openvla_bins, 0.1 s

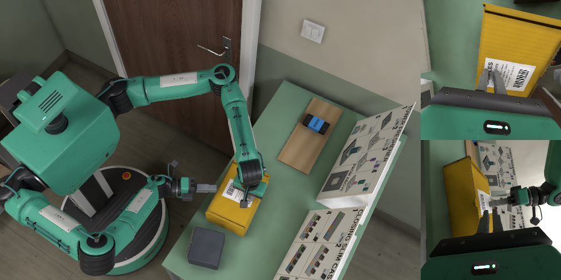R 10 179 1558, 99 4 13, 13 -42 -90, 8. L 144 208 1560, 6 51 86, -89 -35 28, 14. Base. Camera 1567, -3 -49 -87

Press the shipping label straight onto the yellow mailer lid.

117 133 121 128 128 128 20 121 124 127 128 128 128 32 128 128 128
